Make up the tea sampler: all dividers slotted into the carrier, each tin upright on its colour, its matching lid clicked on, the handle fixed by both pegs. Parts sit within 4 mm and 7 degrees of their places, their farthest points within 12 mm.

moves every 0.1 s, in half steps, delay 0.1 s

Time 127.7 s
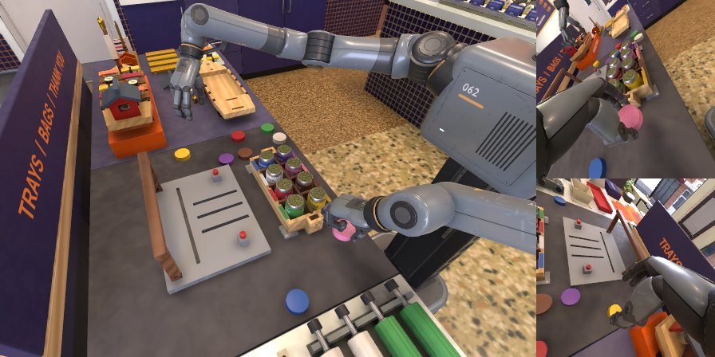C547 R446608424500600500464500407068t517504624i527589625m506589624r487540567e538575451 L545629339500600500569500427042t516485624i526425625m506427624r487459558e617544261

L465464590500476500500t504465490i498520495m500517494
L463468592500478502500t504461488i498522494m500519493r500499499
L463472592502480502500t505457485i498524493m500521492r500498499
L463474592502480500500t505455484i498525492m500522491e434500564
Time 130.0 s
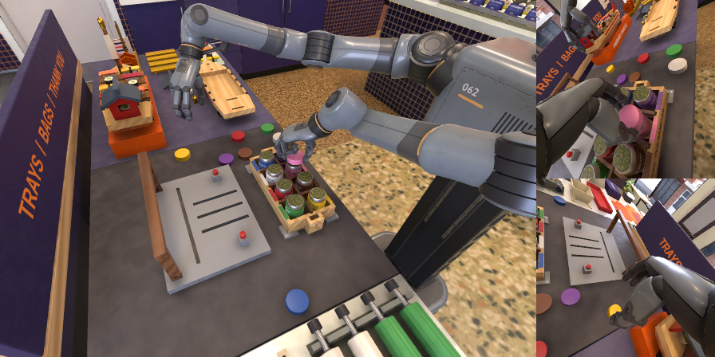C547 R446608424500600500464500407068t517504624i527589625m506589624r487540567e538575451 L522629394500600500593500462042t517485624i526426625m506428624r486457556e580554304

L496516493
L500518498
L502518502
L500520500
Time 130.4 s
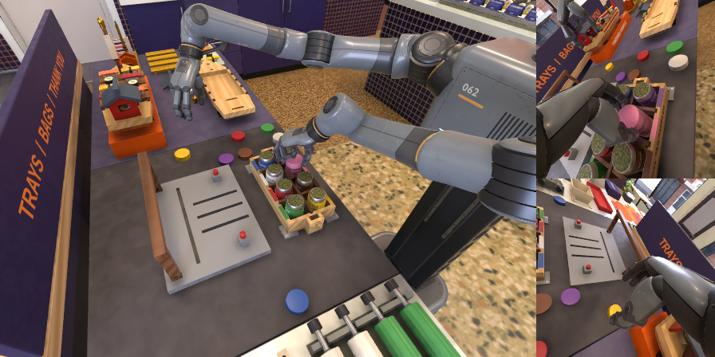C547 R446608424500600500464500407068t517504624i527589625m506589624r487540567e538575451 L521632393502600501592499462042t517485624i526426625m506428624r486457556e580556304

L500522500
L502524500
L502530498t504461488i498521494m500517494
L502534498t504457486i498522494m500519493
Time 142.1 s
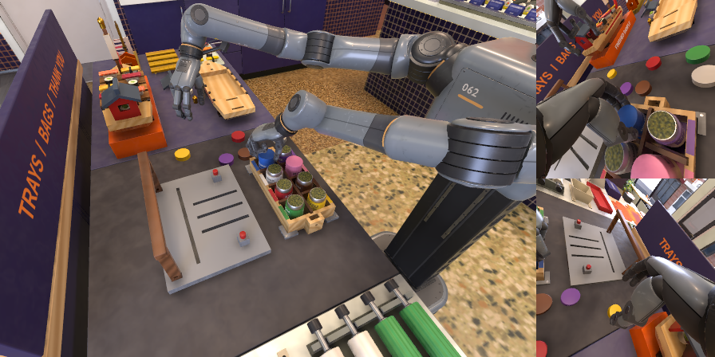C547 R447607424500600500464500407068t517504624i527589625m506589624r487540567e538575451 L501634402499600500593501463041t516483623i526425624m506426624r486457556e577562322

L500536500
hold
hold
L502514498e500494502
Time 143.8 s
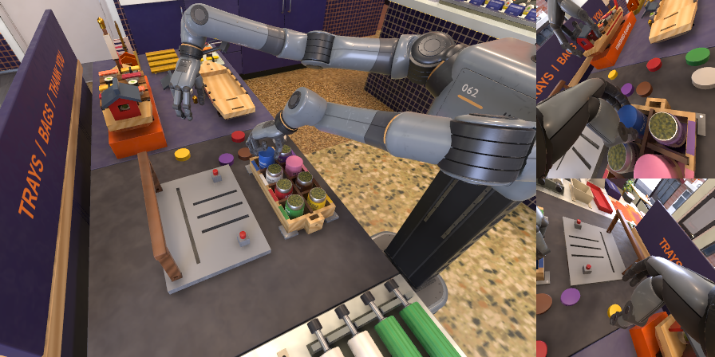C547 R446608424500600500464500407068t517504624i527589625m506589624r487540567e538575451 L501633402500600500593500463041t516484623i526426624m506427624r486457556e577560323

L492516502t503474495i499513498m500512497r500499499
L498512498t502483497i499509498m500509498
L500510498t502486499i499507499m500506499
Lt501488499i500505499m500505499
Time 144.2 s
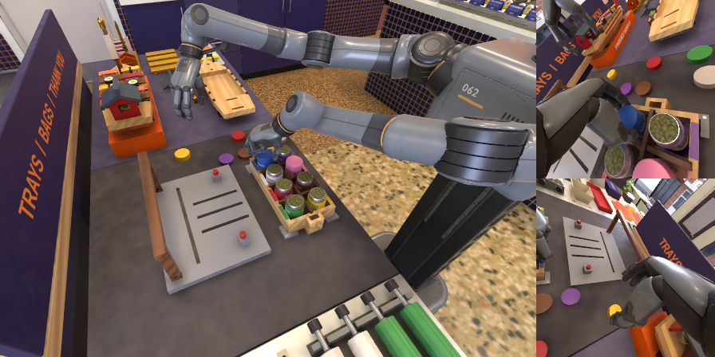C547 R446607424500600500464500407068t517504624i527589625m506589624r487540567e538575451 L500634402499600500593501463043t516486624i526426625m506427624r486456556e577562324

Lt501494500i500502500m500501500r500501500
Lr500501502
Lr500502504
hold
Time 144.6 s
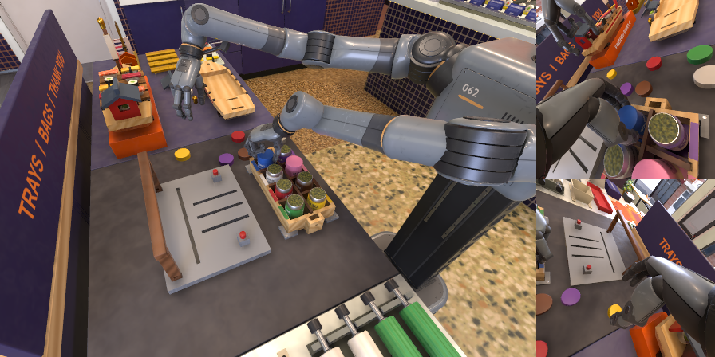C547 R446608424500600500464500407068t517504624i527589625m506589624r487540567e538575451 L500635402500600500593500463045t516487624i526426625m506427624r486458557e577562324

R502502502t500498500i500503500m500502500 L500506498500500500500t500495500i500502500
R520510508 L500504498t500498500i500501500m500501500r500499499
R545520517i500502500m500502500 L498502498t500501500i500499500m500499500r500499497
R569532524500498500500 Lt500501500i500499500
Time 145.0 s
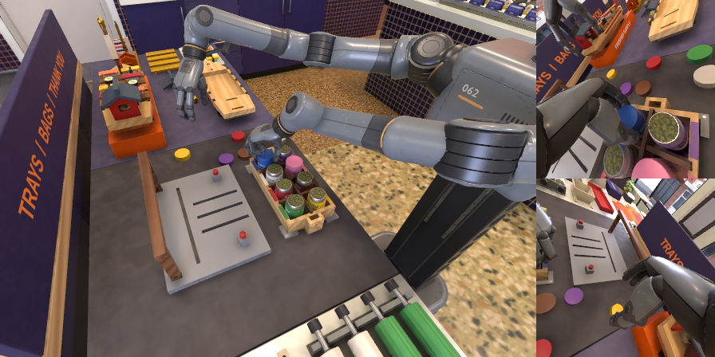C547 R453611426500600500465500407072t517502624i528591625m506591624r487540567e543579459 L499635402500600500593500463047t516489624i526425625m506426624r486457557e577562324

R586536528 L502498500t500502500i500498500m500497500
R592538529500498500500e588502593 L502478500t500502500i500497500m500497500
R594540526e588486583 L503456495t500505500i501493500m500492500r500501502
R594540526500498500500 L510444473t500509500i501488500m500487500r500501505
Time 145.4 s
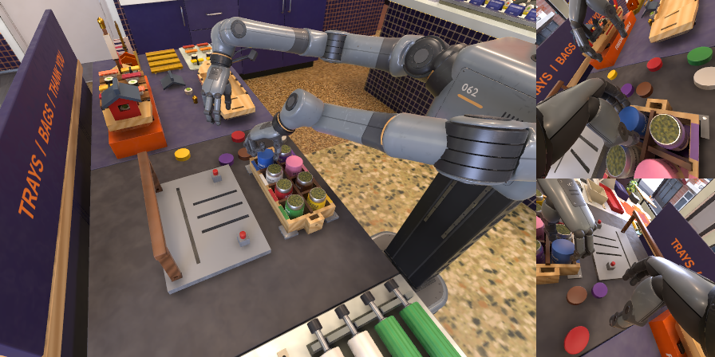C547 R473620433499600500465500406072t517502624i528591625m506591624r487540567e561580479 L500629401500600500593501463055t516492624i527420625m506420624r487458557e577559323

R594542526500498498500 L521442448t500507500r500503506
R593542524500498498500 L530446424t500502500r500502506e516450415
R592544525500496498500 L537456410r500501505e526452404
R592546527 L540464401r500500504e534460402
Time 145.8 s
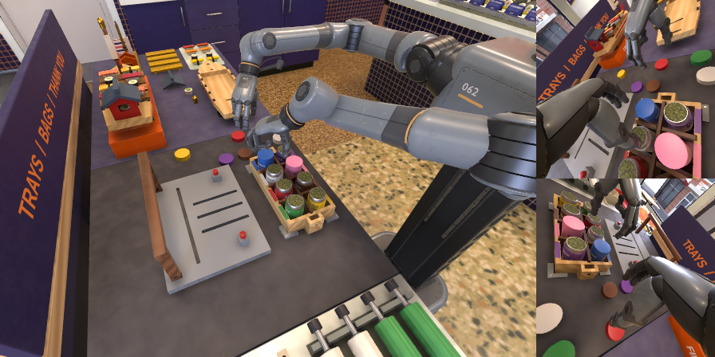C547 R493629439499600499467499405072t517502624i528591625m506591624r487540567e580577490 L507618384499600500593501463068t516496624i527412625m506411624r487460565e581549305

R590548529 L540470401e542466405
R582550529 L540474401e546474412
R571550525502498500500 L541474401e555476414
R551546517 L541476399e562476419
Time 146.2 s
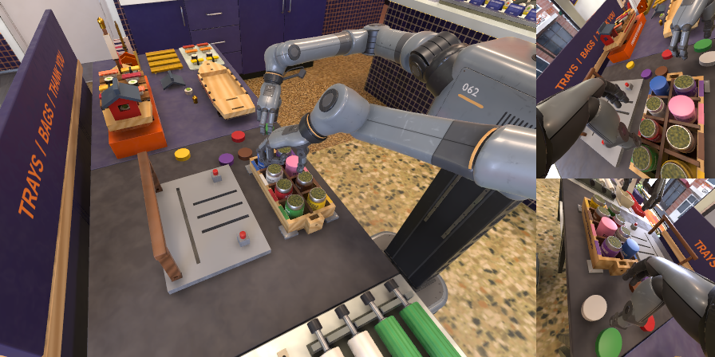C547 R509638444499600499468499405072t517502624i528591625m506591624r487540567e598583495 L514613365499600501593501463068t516496624i527412625m506411624r487460566e591543285

R531536510 L541476399e567476426
R515524505500500498500 L539476399
R507514503 L539478399
R502506502 L539480399
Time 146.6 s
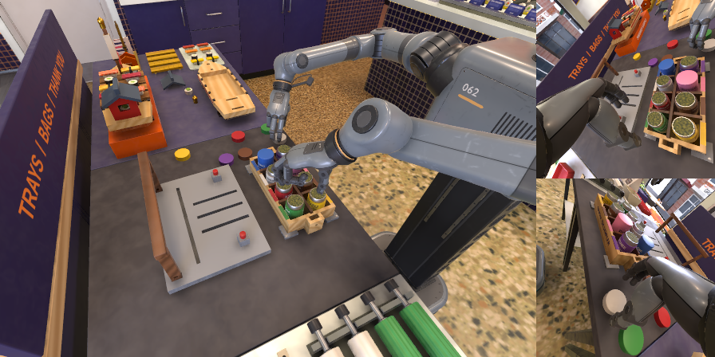C547 R513644445500600499468499405072t517502624i528591625m506591624r487540567e602585495 L523607344499600501593501463068t516496624i527412625m506411624r487460566e607539269

L541482399e583486451
L540488403497502497500
L537496410
L528512430500500498500
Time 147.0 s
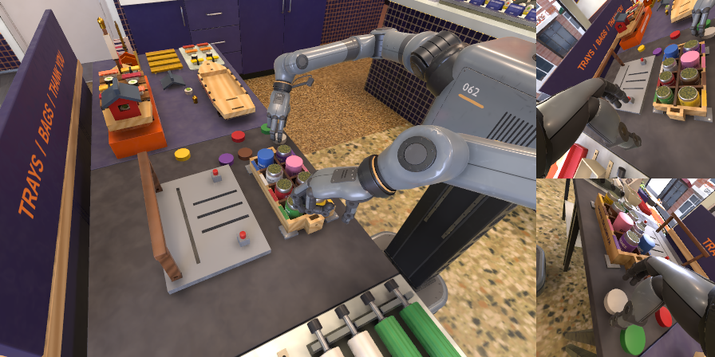C547 R514644445500600499468499405072t517502624i528591625m506591624r487540567e602585495 L533605321500600500593500462068t516496624i527412625m506411624r487460566e625538259

L518524453
L509520477
hold
hold
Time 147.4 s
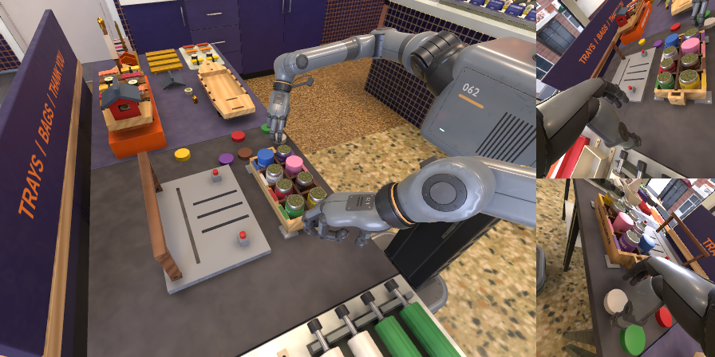C547 R513644445500600499468499405072t517502624i528591625m506591624r487540567e602585495 L535608317501600500593500462068t516496624i527412625m506411624r487460566e630540257

hold
Re500508498
Re507534492 L500500498
R500500500e509562484
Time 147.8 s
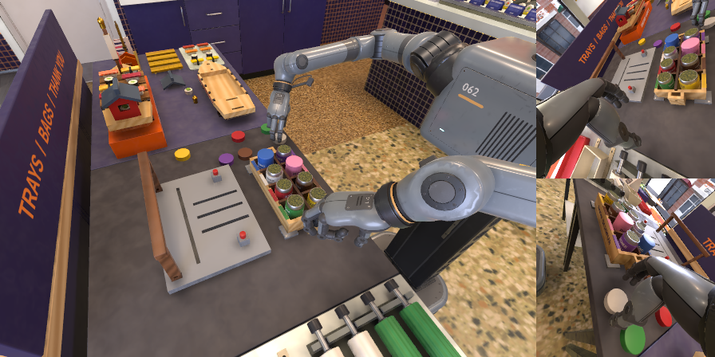C547 R513644445500600499468499405072t517502624i528591625m506591624r487540567e603588494 L534608317501600500593499462068t516496624i527412625m506411624r487460566e630540257

R500500502e509574475
R500500502e506576470
R500500502e502574465
Re500570461
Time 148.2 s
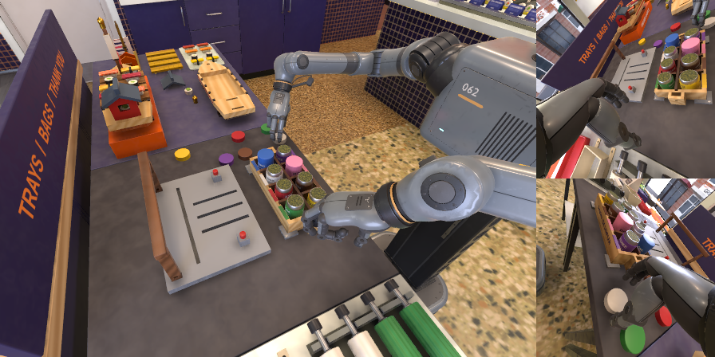C547 R513644445500600499468499405072t517502624i528591625m506591624r487540567e604605488 L534608317501600500593499462068t516496624i527412625m506411624r487460566e630540257

Re497550470
hold
hold
R500516500m500499500
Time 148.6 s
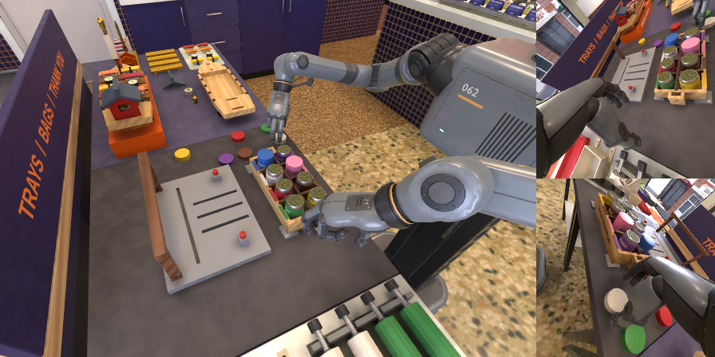C547 R513644445500600499468499405072t517502624i528591625m506591624r487540567e604611484 L534608317501600500593499462068t516496624i527412625m506411624r487460566e630540257

R498532498500502500500t500504500i500496500m500495500
R498534498
R500528498t500504500i500496500m500495500
R500518500t500504500i500496500m500495500
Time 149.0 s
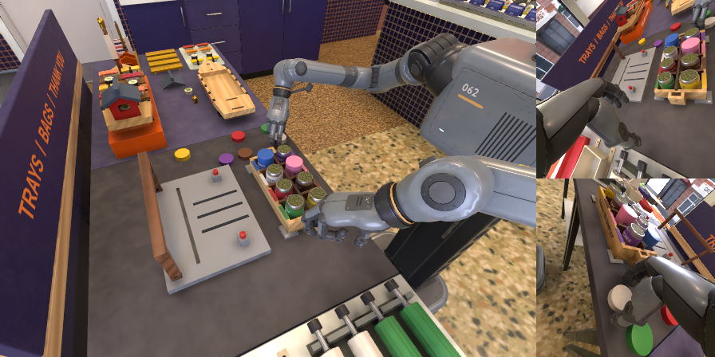C547 R513651445500600499468499405065t517506624i527588625m506587624r487540567e604613483 L534608317501600500593499462068t516496624i527412625m506411624r487460566e630540257

Rt500504500i500496500m500495500
Ri500496500m500495500
Rt500504500i500496500m500495500
Rt500504500i500496500m500495500
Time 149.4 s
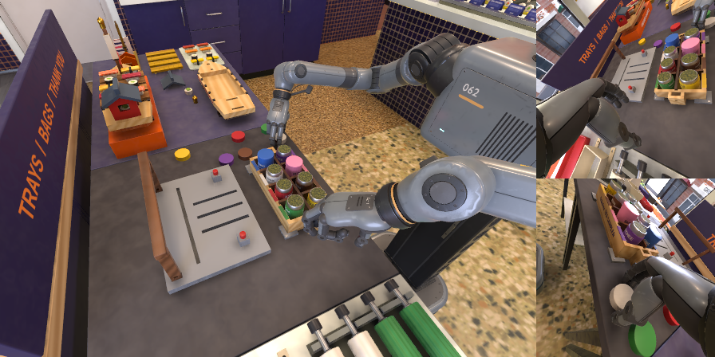C547 R513651445499600499468499405059t517508624i527585625m506581624r487540567e604613483 L535608316501600500593499462068t516496624i527412625m506411624r487460566e630540257

Rt500505500i500495500m500495500
Rm500495500
Rt500505500i500495500m500495500
Rt500505500i500495500m500495500
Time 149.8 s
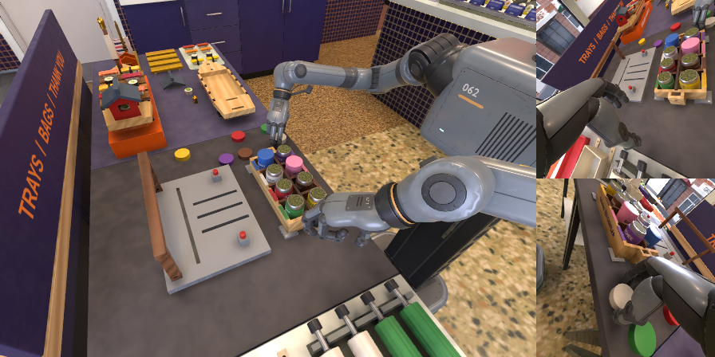C547 R513651445500600499468499405051t516511624i527581625m506575624r487540567e604613483 L535608316501600500593499462068t516496624i527412625m506411624r487460566e630540257

Rm500495500
Rt501500500i500495500m500501500
Ri500495500m500501500
Ri499495500
Ri499495500
Ri499494500
Ri499494500
Ri499493500
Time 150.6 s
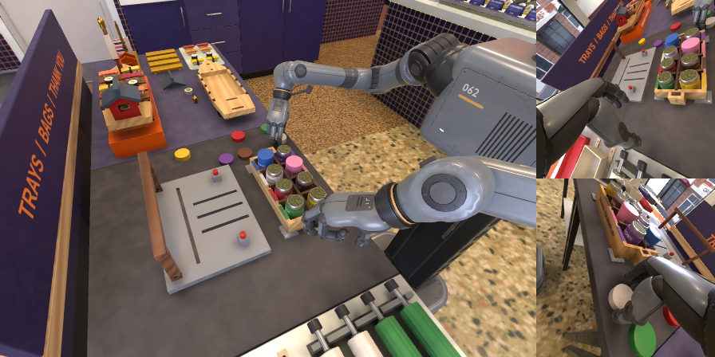C547 R513651444499600499468499405047t517510624i526573625m506575625r487540567e604613483 L535608316501600500593499462068t516496624i527412625m506411624r487460566e630540257

Ri499493499
Rt500510500m500496499
R500500502t501528495i499487496m500488496r500500498
R502480500t503544488i498480494m500481493r500500497
R501454494t505546485i498477493m500480492
R498432474t506546484i498475492m500478492r500500497
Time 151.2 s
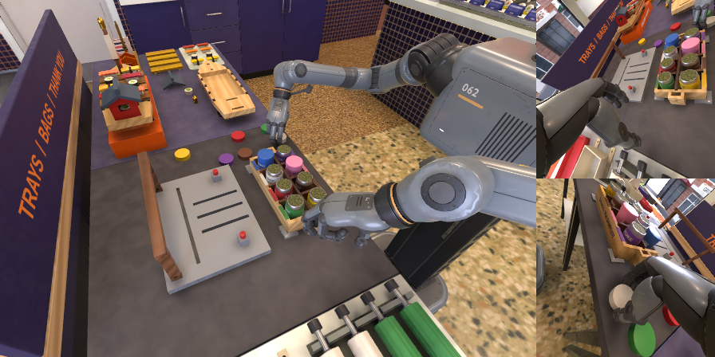C547 R513646444500600499468499405042t515514623i526573625m506572624r487540564e604612484 L534608317501600500593499462068t516496624i527412625m506411624r487460566e630540257

R495420452r500500497
R493424432
R490434418r500500497
R490446410500500498500
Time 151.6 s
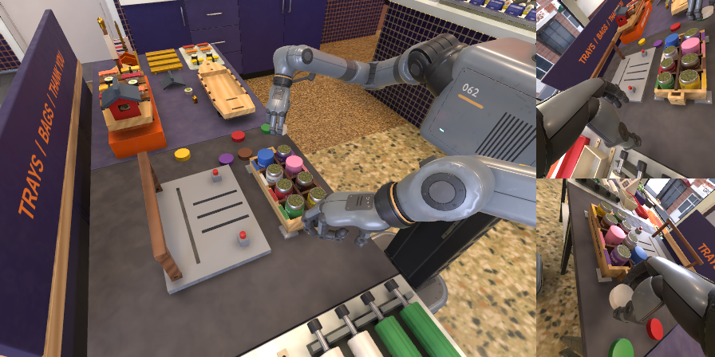C547 R512632433500600499468499405041t515515624i526573625m506572624r487540561e596609484 L534608317501600500593499462068t516496624i527412625m506411624r487460566e630540257

R489454406
R489460404500502500500t507545484r500501498
R489466402
R490474400
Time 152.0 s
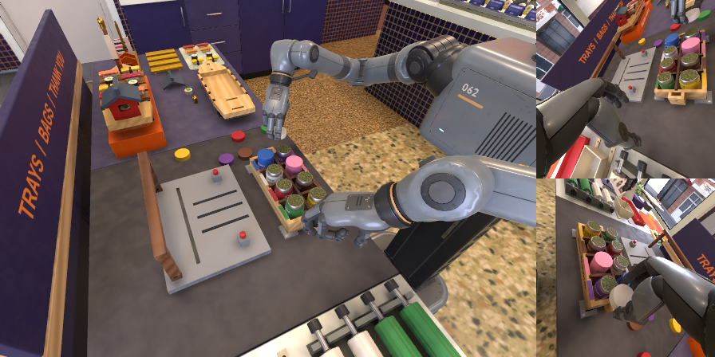C547 R510622412501600500467500406041t516515624i526573625m506572624r487541559e581605482 L534608317501600500593499462068t516496624i527412625m506411624r487460566e630540257

R490484400t507545484r500501498e436494469
R490506408
R491526422498502500500
R494538452
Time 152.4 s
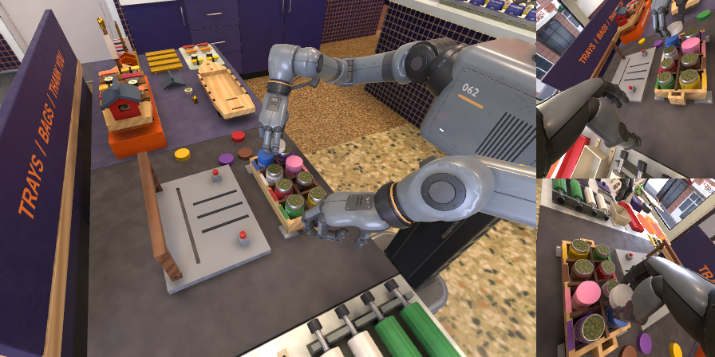C547 R507622389501600500467501406041t517514624i526573625m506572624r487542556e569604475 L534608316501600500593499462068t516496624i527412625m506411624r487460566e630540257

R497540478
R501530494
R502516498
R500506498
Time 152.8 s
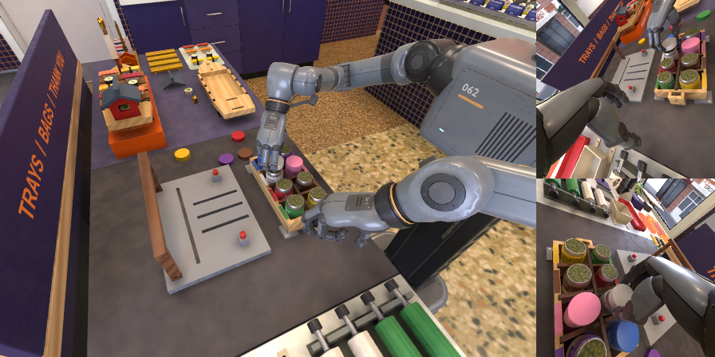C547 R507628386501600500466500406041t517514624i526573625m506572624r487542556e569606474 L534608317501600500593499462068t516496624i527412625m506411624r487460566e630540257

hold
hold
hold
hold
R500504498
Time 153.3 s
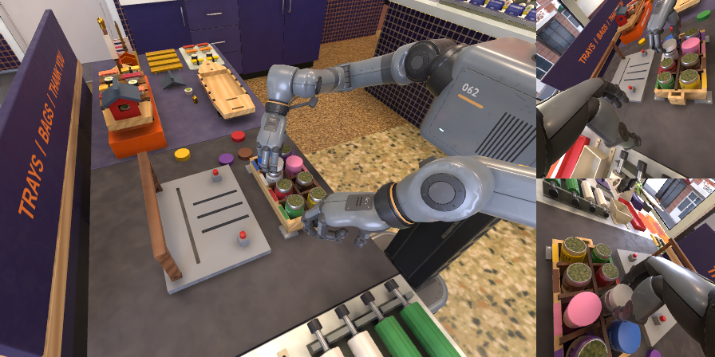C547 R507628386500600499466500406041t517514624i526573625m506572624r487542556e569606474 L534608317501600500593499462068t516496624i527412625m506411624r487460566e630540257

R499508494502500500500t506546483i498474492m500478491r500501500
R501514494
R501518496
R500518500
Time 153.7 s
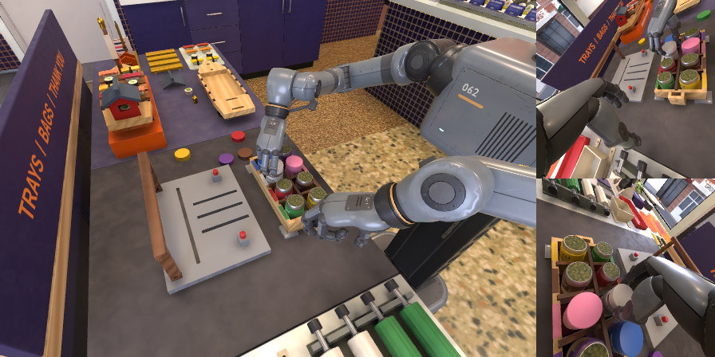C547 R507631385501600500466501406041t518515624i526573625m506572624r486543556e569607473 L534608316501600500593499462068t516496624i527412625m506411624r487460566e630540257

R500518500
R500522500
R500526500
R500530502
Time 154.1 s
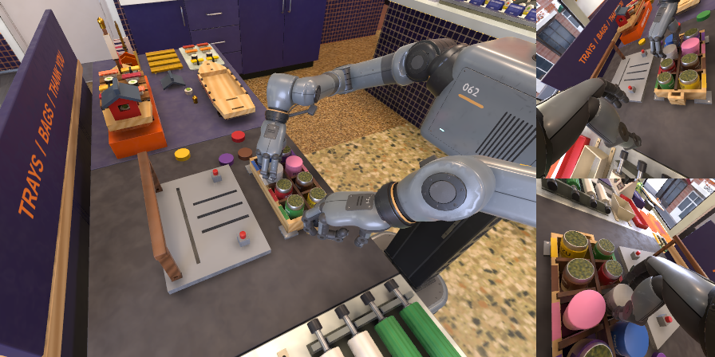C547 R507634385499600500466499406041t517514623i526572625m506571624r486543556e570608473 L535607317500600500593500462068t516496624i527412625m506411624r487460566e630540257

R500534502t504547483
hold
hold
R499516504
